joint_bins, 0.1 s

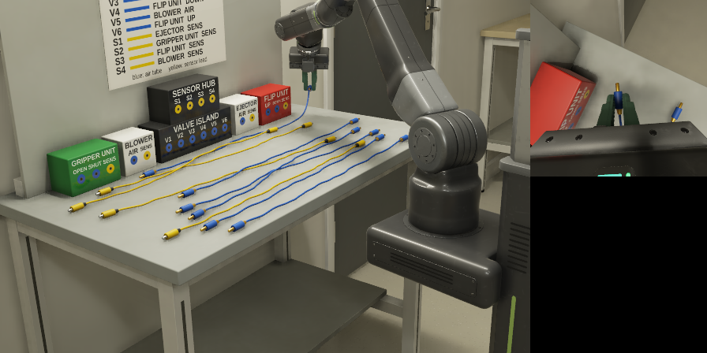R joints 15 52 55 -14 55 42, 725 -286 101, 26 -28 -92, -77 -63 -3, 12. Torso joints 406. Base. Camera -733 1213 589, 70 -63 -35, -68 -73 -4

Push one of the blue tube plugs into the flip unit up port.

127 123 136 132 122 114 1 128 128 128 128
